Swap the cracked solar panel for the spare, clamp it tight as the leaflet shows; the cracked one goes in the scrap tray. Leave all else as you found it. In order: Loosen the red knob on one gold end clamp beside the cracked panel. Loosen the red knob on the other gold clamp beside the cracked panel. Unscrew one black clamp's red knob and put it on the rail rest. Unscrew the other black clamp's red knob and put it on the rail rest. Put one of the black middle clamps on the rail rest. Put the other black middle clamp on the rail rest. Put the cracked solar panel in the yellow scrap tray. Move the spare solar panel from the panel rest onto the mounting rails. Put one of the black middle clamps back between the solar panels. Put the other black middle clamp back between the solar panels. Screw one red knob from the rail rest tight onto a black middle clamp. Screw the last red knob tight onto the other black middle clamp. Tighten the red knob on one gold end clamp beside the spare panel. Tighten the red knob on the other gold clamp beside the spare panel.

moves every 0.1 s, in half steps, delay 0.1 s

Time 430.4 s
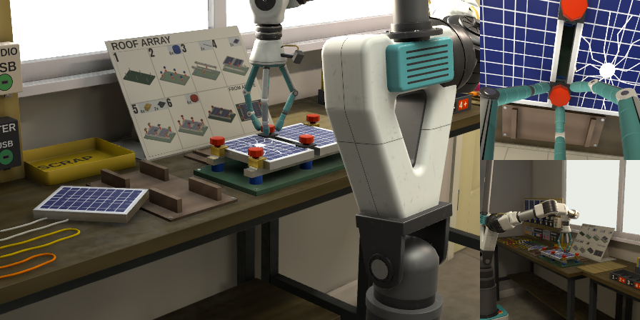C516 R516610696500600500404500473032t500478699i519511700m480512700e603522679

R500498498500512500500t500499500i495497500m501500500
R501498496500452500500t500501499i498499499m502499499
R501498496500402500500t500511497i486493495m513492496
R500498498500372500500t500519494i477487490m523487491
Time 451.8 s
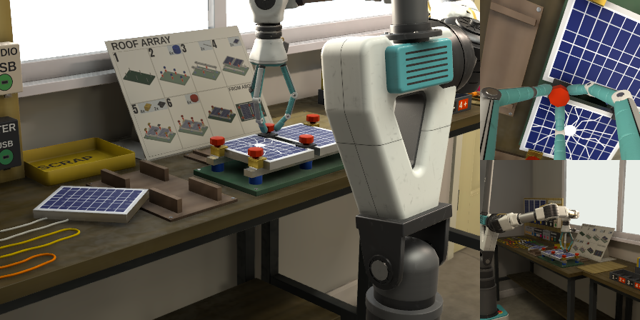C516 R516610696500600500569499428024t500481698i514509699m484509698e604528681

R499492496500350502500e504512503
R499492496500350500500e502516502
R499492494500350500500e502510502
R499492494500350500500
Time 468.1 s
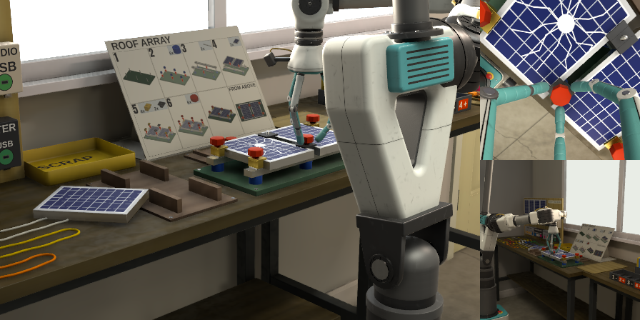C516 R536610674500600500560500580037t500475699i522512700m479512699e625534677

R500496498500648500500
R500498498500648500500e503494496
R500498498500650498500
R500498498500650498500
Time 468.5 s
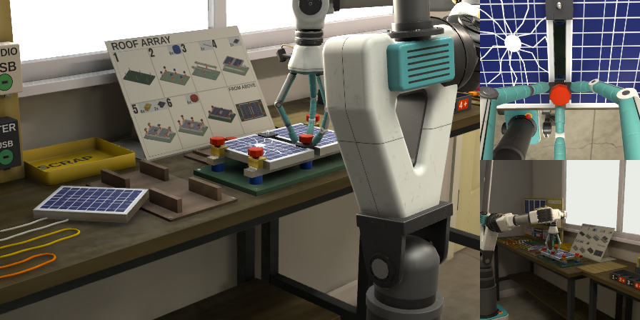C516 R536610674500600500600500499037t500475699i522512700m479512699e625532676

R499496496500650500500e500496498
R499496496502650500500
R501496496502648500500e505492497
R501498496500648500500
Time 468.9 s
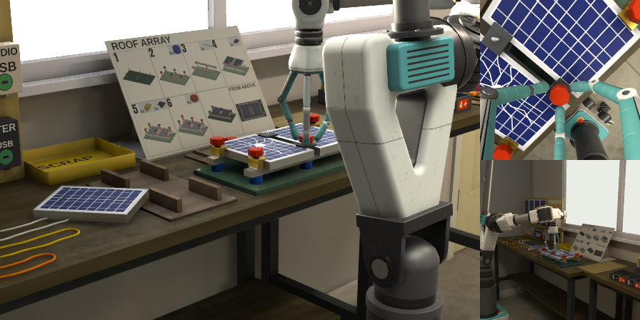C516 R536610674500600500574500433037t500475699i522512700m479512699e625531676

R498498498500648500500
R500498498500650500500e500496498
R500496498500650500500
R498496498500650500500e505490497
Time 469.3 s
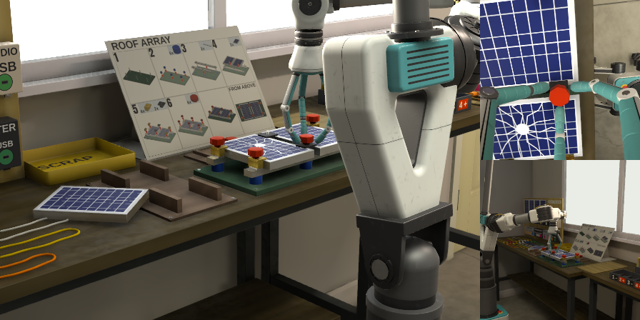C516 R536610674500600500501500400037t500475699i522512700m479512699e625530676

R501498496500650500500
R500498498500650500500
R498498498500646500500t500502500i498499500m502499500e505490497
R501498496500626500500t500504500i496497500m504498500
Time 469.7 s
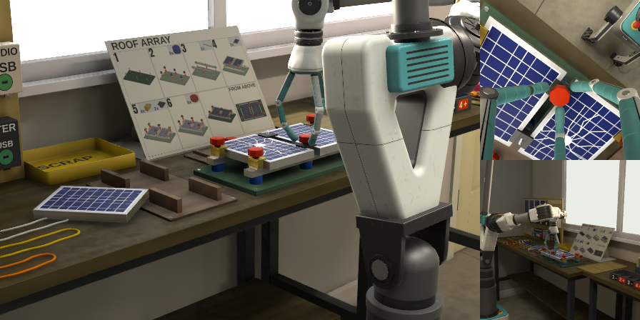C516 R536610674500600500427500432037t500475699i522512700m479512699e625529676

R499498496500596500500t500504500
R501496496500540500500t500504500i496498500m504498500
R500498498500482500500t500504500i495498500m499500500
R500496498500424500500t500499500i495498500
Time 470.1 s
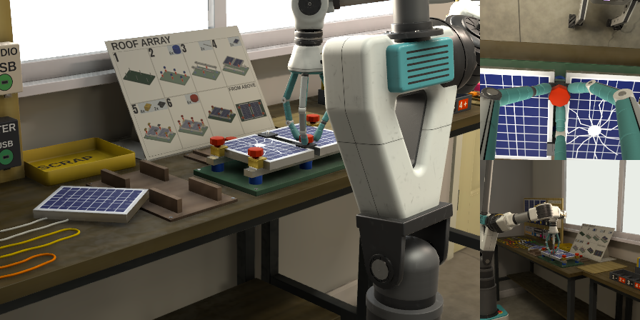C516 R536610674500600500404500473029t500479699i518510700m482512700e624527675

R500498498500386500500t500505498i493496497m507495497e506510501
R498496498500364500500t500513496i485489493m518489494
R500498498500354500500t500513496i488488494m515491495
R500496498502350500500t500514495i485486493m517491494e504510501
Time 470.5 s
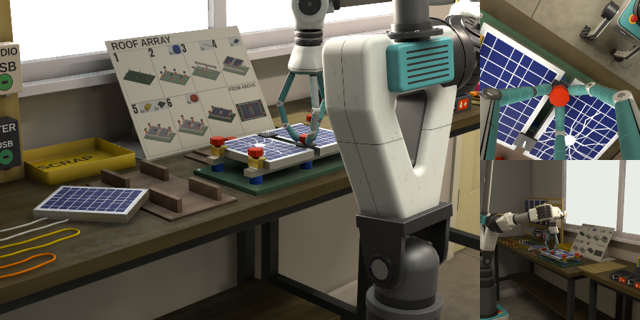C516 R536610674500600500436500423025t500480699i514511699m483510699e625528676

R500496498502350500500t500517495i482484492m519489493
R500494498502350500500t500518494i481483491m521488492
R499494496500350500500i481482490
R499494496500350500500m520488492e506510501
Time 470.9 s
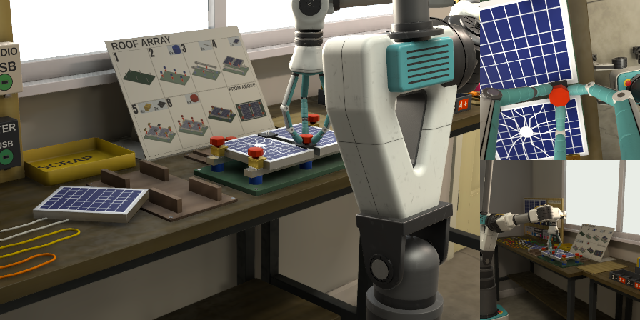C516 R536610674500600500513500401024t500481699i515510699m484510699e625530676

R499494496500350500500
R499494496500350500500
R499494496500350500500e504508501
R499494496500350500500i481482491m518487493
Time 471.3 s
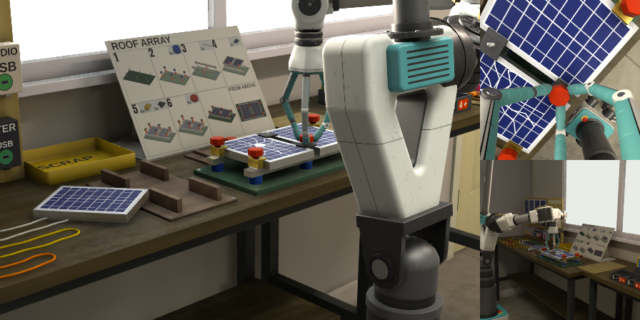C516 R536610674500600500588500452024t500481699i515510699m485510698e625532676

R499494496500350500500t500520493i477480489m521485491
R499494496500350500500t500523492i474478487m524483489e506510501
R499494496500350500500t500525491i471476485m527481487
R499494496500350502500e507504497
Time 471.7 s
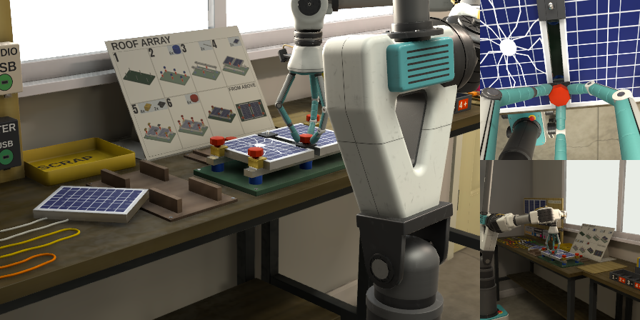C516 R536610674501600500597499522024t500481698i516509699m485510699e624532677

R499494496500350502500
R499494496500350500500m526481487
R499494494500350500500
R499494494500350500500e504506499
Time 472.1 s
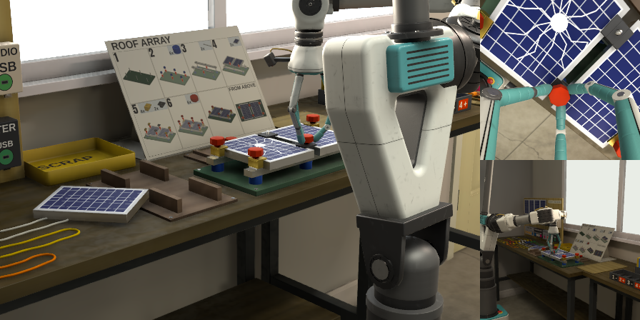C516 R536610674500600501540499592024t500481698i515509699m485510698e625534677

R499494494500350500500i472475485
R501494494500350500500
R501494494500350498500
R501494494500350498500e504508499
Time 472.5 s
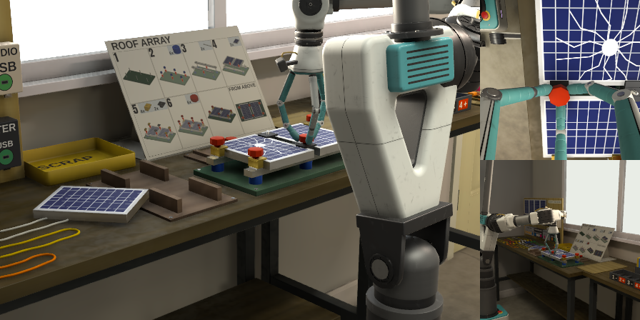C516 R536610674499600501459499591024t500481698i516509699m485510698e625535677

R501494494500352498500t500519494i478482490m519485492
R501494494498372498500t500506498i492493497m507495498
R503494494498398498500t500499500i501500500m500501500
R503494496500436498500t500499500i502500500m500501500
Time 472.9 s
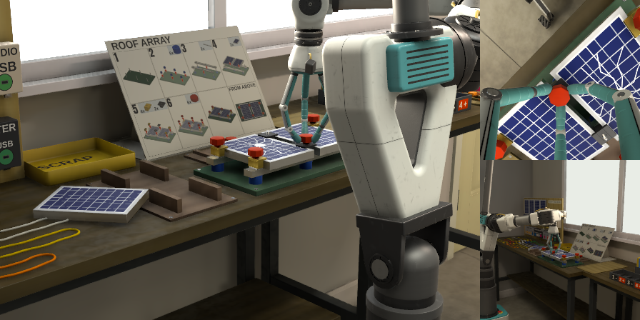C516 R536610674500600500411499546025t500480699i516510699m484510699e625535677

Rt500498500i502500500m499501499
R501496496t500498500i502500500m499501499
R501498496500498500500t500497500i502500500m499501499
Rt500499500
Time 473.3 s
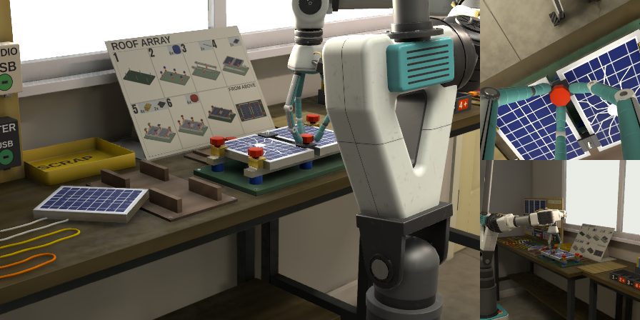C516 R536610674500600501404500526032t500477699i519511699m481513699e625536677

hold
R500496498500512500500
R498496498500534500500e504496499
R498496498500568500500
R499498496500604500500
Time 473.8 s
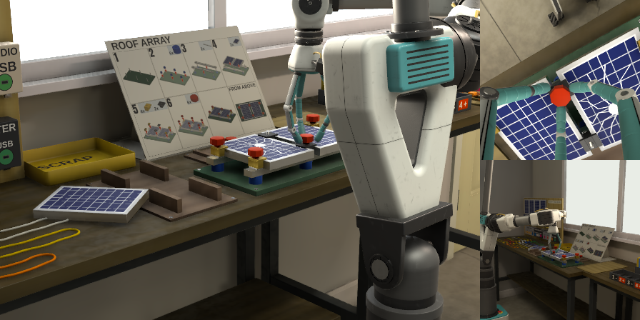C516 R536610674500600500405500532033t500477699i520512700m481513699e625536677

R501498496500630500500t500499501i502501500m498500501
R500498498500642500500
R500498498500648500500t500499500
R500498498500650500500m499500500
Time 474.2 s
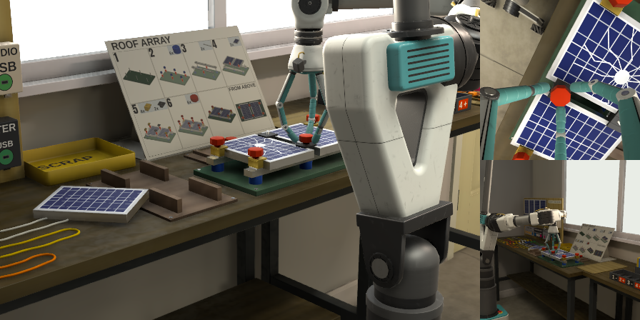C516 R536610674500600500442500582036t500476700i521512700m480513699e625535677

R501498496502650500500t500499500
R500496498502650500500m499500500
R501496496502650500500
R498496498500650500500
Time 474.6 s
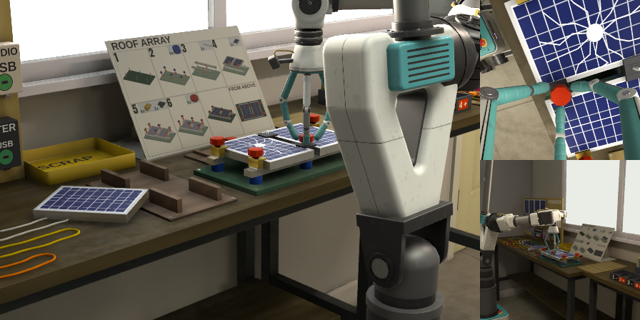C516 R536610674500600500521500598037t500475699i522513700m479513699e625536677

R498498498500650500500
R498498498500650500500
R501498496500650500500
R501498496500650500500
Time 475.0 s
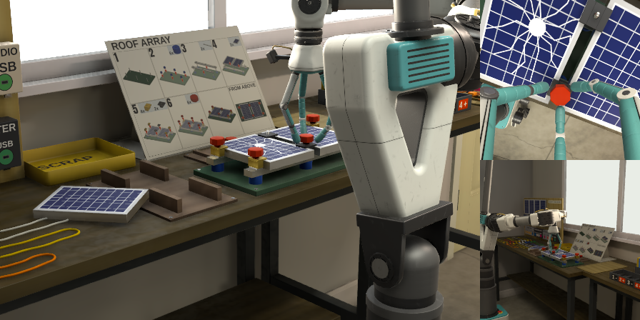C516 R536610674500600500591500541037t500475700i522513700m479513699e625537677

R501498496502648500500
R500498498502648500500
R500496498500650500500
R500496498500650500500
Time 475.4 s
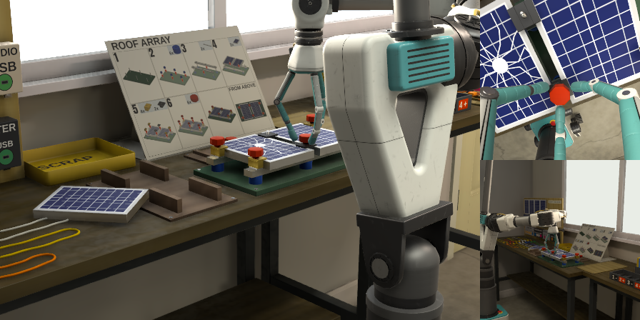C516 R536610674500600500592500460037t500475700i522513700m479513699e625538677

R500496498500650500500
R499498496500650500500
R499498496500650500500
R499498496500650500500
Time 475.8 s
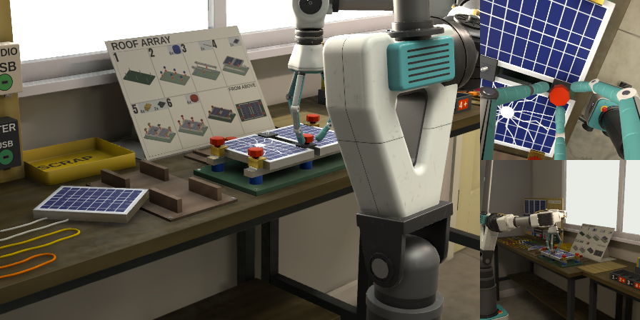C516 R536610674500600500532500405037t500475700i522513700m478513699e625538677

R500498498500650500500
R500498498500650500500
R500496498500650500500
R499496496500650500500
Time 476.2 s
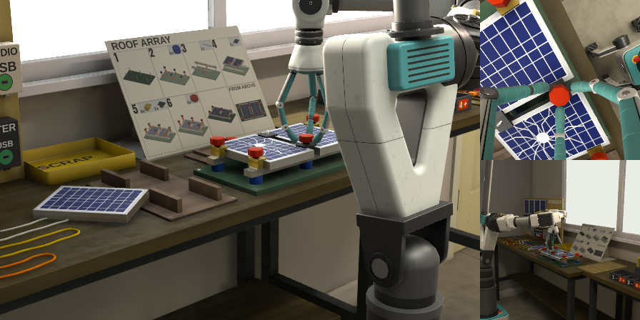C516 R536610674500600500461500408037t500475700i522513700m478513699e625539677

R499496496500638500500t500505500i496497500m504497500
R499498496500616500500
R500498498500568500500t500505500i496497500
R500498498500512500500t500501500i495498500m501500500
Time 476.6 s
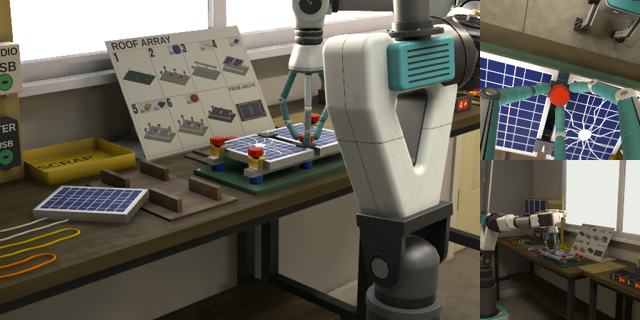C516 R536610674500600500405500468030t500479700i518510700m481511700e625539678

R500498498500452500500i495498500
R501498496500404500500t500506498i493497498m506496498
R500496498500372500500t500515495i483489493m518489493
R500496498500356500500t500520493i478484490m524486490
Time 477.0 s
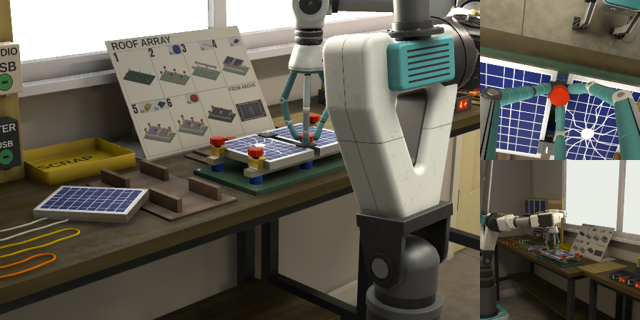C516 R536610674500600500412500453028t500479700i516511700m481511700e625540678

R500496498500352500500i480484490
R498494498502350500500
R499494496502350500500
R499494496502350500500m522488491e505456495
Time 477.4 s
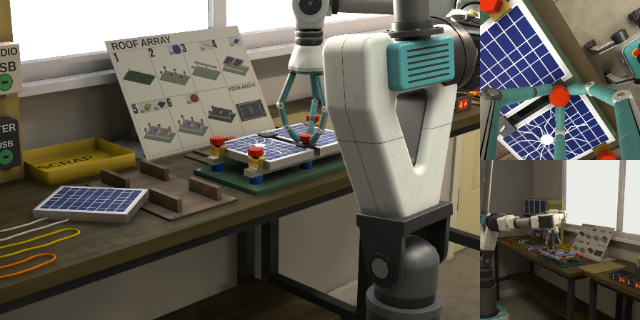C516 R536610674500600500482500402025t500481699i515510699m483510699e625542678

R499494496500350500500
R498492498500350500500
R499494496500348500500
R501494496500350500500t500521493i476483489m523485490
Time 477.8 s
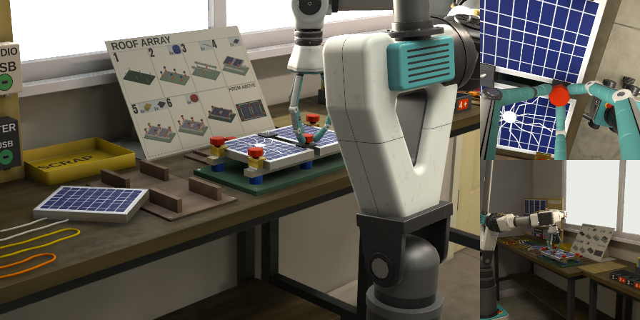C516 R536610674500600500552500415025t500481699i516509699m484510699e625537677

R501494496500350502500t500518494i479484491m520487492
R501494496500350502500t500519494i478483490m522486491
R499494496500350502500t500522492i475481488m525484489
R499494496500350500500t500525491i472480486m528482487
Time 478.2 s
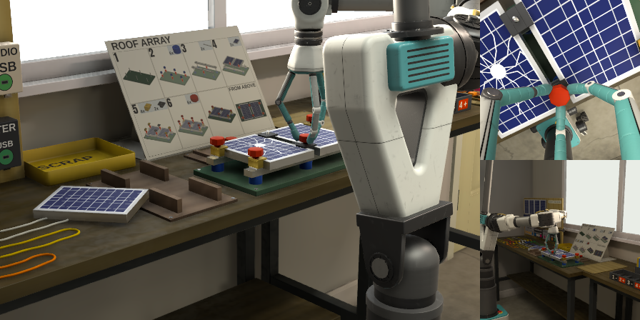C516 R536610674500600500598500481024t500481699i516509699m484510699e625539678

R499494496500350500500t500518494i479484491m519487492
R499492496500350500500t500520493i476482489m522485490
R501494494500350500500t500523492i473480487m525483488
R501494494500350500500t500526491i470479485m529481487
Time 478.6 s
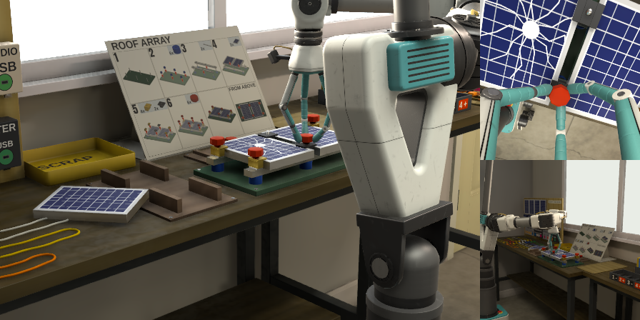C516 R536610674500600500573500568024t500481699i516509699m485510699e625541678

R501494494500350500500
R501492494500350500500
R501492494500350500500t500525491i470478485m528480487
R501492496500350500500
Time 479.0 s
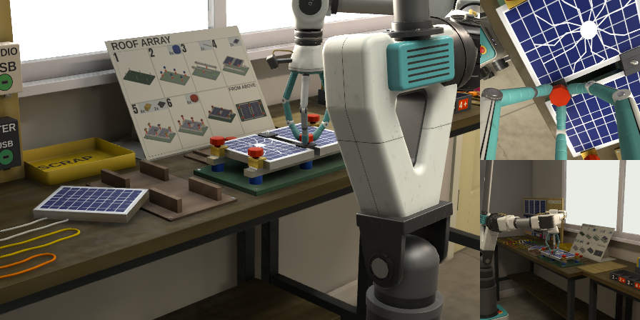C516 R536610674500600501509500600024t500481699i516509699m485511699e625542678

R501494496500350500500e505462495
R501492496500350498500
R501492496500360498500t500513496i485489494m515489494
R501492496500380498500t500501500i500500501m501500500
